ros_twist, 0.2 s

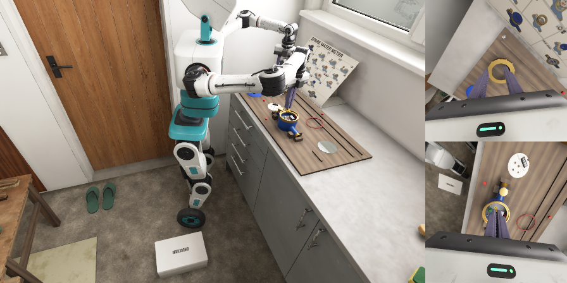R 483 -80 1043, 1 1 -100, 85 53 2, 3. L 500 304 1024, 0 0 -100, 95 -33 0, 44. Base. Camera 179 -1122 1719, -5 74 -67, 100 8 2

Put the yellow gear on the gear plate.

right_twist: {linear: {x: 0.001, y: -0.003, z: -0.026}, angular: {x: 0.00, y: 0.00, z: 0.00}}
right_gripper: {position: 0.000}
left_twist: {linear: {x: 0.000, y: 0.000, z: 0.000}, angular: {x: 0.00, y: 0.00, z: 0.00}}
left_gripper: {position: 0.044}
cmd_vel: {linear: {x: 0.000, y: 0.000}, angular: {z: 0.00}}
